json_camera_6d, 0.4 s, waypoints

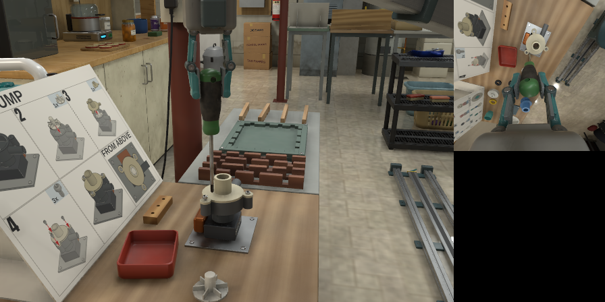R -25 -97 643, 0 94 35, 98 -7 18, 32. Base. Camera 407, 0 -94 -35
{"arm": {"position": [-0.025, -0.097, 0.643], "rotation": [-0.196, -0.340, 0.920, 0.981, -0.068, 0.184], "gripper": 0.032}, "base": [0.000, 0.000, 0.000]}

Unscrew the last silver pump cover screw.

{"arm": {"position": [-0.006, -0.100, 0.645], "rotation": [0.751, -0.234, 0.617, 0.660, 0.257, -0.706], "gripper": 0.000}, "base": [0.000, -0.001, 0.000]}
